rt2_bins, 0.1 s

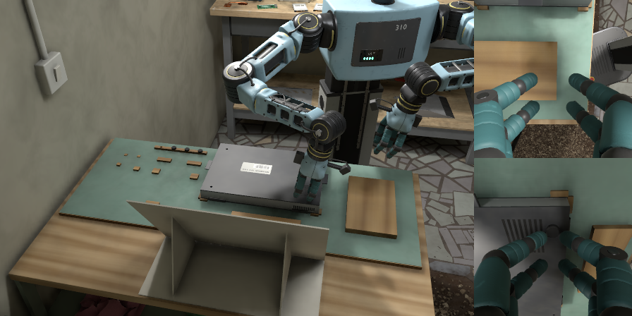R 469 -317 73, -7 -20 -98, 94 -34 0, 12, tips 18 -14 131, 19 15 131, -19 14 131, -19 -14 131. L 406 -81 152, -10 -25 -96, -94 34 1, 33, tips 18 25 131, 19 -24 131, -19 -24 131, -19 24 131. Base. Camera 1406 -591 925, -79 8 -60, 12 99 -3

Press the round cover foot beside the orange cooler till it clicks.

0 128 128 128 128 128 128 244 128 130 128 128 126 128 128 126 128 128 130 128 128 128 128 128 128 128 181 128 128 128 128 128 128 128 128 128 128 128 128 128 128 128
